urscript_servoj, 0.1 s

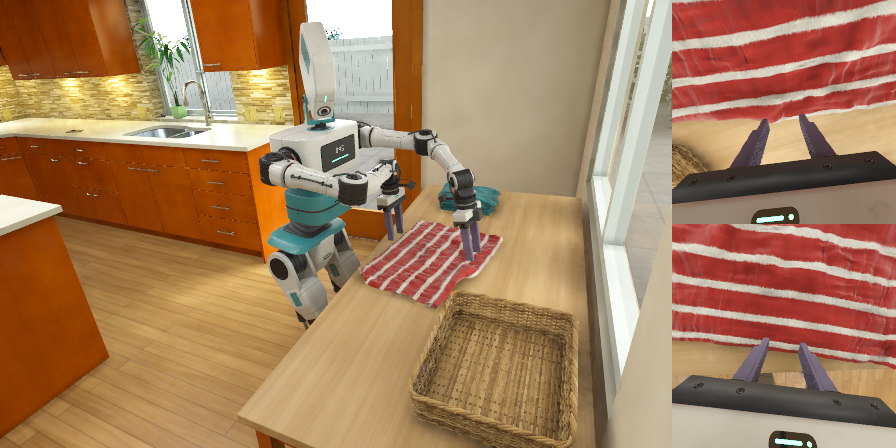R joints 85 1 -96 104 77 -87 105, 332 70 847, 10 1 -99, -1 -100 -1, 55. L joints 90 8 -103 54 -92 71 -133, 633 66 847, 21 0 -98, 2 100 0, 56. Torso joints 335. Base. Camera 1033 -1164 1558, -57 71 -42, 80 59 -8
servoj([1.4764, 0.0169, -1.6682, 1.8233, 1.3523, -1.5192, 1.8335]) # right
rq_move(145) # right
servoj([1.5627, 0.1389, -1.7912, 0.9487, -1.6015, 1.2422, -2.3181]) # left
rq_move(144) # left
set_torso([0.335])
set_base([0.000, 0.000, 0.0000])

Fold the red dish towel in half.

servoj([1.4715, 0.0165, -1.6728, 1.8226, 1.3464, -1.5160, 1.8347]) # right
servoj([1.5587, 0.1389, -1.7928, 0.9492, -1.6037, 1.2383, -2.3168]) # left
